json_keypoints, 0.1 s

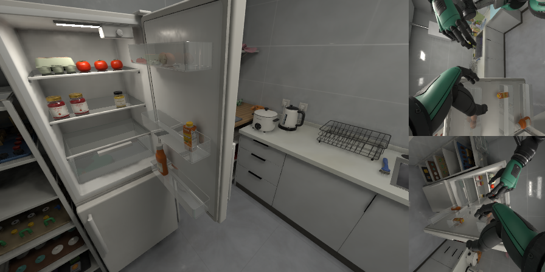R 301 9 1629, 47 -25 -85, 46 89 -1, 63, tips 15 8 125, 24 86 126, 6 86 126, -10 40 66, -21 39 59. L 403 189 1630, 52 -7 -85, 13 99 0, 64, tips 15 -8 124, 23 -86 126, 6 -86 126, -10 -40 66, -22 -39 59. Base. Head 0 28. Camera 90 -1 1534, 88 0 -47, 0 -100 0
{"right": {"points": [244.9, 39.3, 1730.7, 282.0, -27.7, 1629.3, 320.6, 46.2, 1628.9], "thumb": [14.9, 7.8, 124.5], "index": [23.8, 86.2, 125.6], "middle": [6.2, 86.2, 125.7], "ring": [-9.7, 40.2, 65.8], "little": [-21.1, 39.3, 59.3]}, "left": {"points": [339.9, 197.3, 1731.9, 408.1, 230.2, 1629.8, 397.1, 147.1, 1630.0], "thumb": [15.0, -7.5, 124.4], "index": [23.4, -86.3, 125.6], "middle": [6.4, -86.4, 125.6], "ring": [-9.9, -39.9, 65.6], "little": [-21.6, -39.2, 59.2]}, "base": [0.0, 0.0, 0.000], "head": [-0.001, 0.488]}

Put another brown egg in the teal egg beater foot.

{"right": {"points": [246.3, 39.9, 1730.5, 283.2, -27.3, 1629.1, 321.9, 46.7, 1628.6], "thumb": [15.0, 7.5, 124.5], "index": [23.8, 86.4, 125.6], "middle": [6.2, 86.3, 125.7], "ring": [-9.8, 40.2, 65.6], "little": [-20.8, 39.4, 59.4]}, "left": {"points": [341.4, 197.9, 1731.5, 409.5, 230.7, 1629.3, 398.4, 147.5, 1629.6], "thumb": [15.1, -7.2, 124.4], "index": [23.3, -86.5, 125.6], "middle": [6.3, -86.5, 125.7], "ring": [-10.0, -39.8, 65.6], "little": [-21.4, -39.2, 59.3]}, "base": [29.1, 30.4, -0.038]}
